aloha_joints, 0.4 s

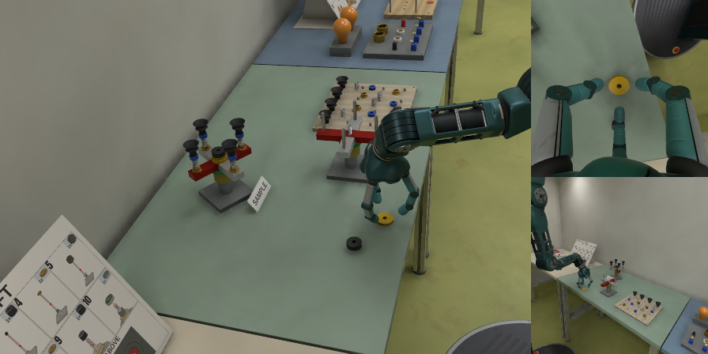R joints -52 2 88 -39 -81 -100, 332 212 38, 0 1 -100, -91 42 1, 55, tips 0 -35 153, 31 18 153, -31 18 152. Torso joints 813. Base. Camera -313 989 877, 65 -48 -59, -66 -74 -12
[-0.905, 0.029, 1.530, -0.680, -1.412, -1.740, 0.37, 0.000, -0.035, 0.153, 0.031, 0.018, 0.153, -0.031, 0.018, 0.152, 0.813, 0.000, 0.000, 0.000]

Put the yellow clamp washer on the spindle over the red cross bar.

[-0.902, 0.041, 1.426, -0.692, -1.339, -1.681, 0.26, 0.000, -0.027, 0.152, 0.024, 0.014, 0.153, -0.024, 0.014, 0.152, 0.813, 0.000, 0.000, 0.000]
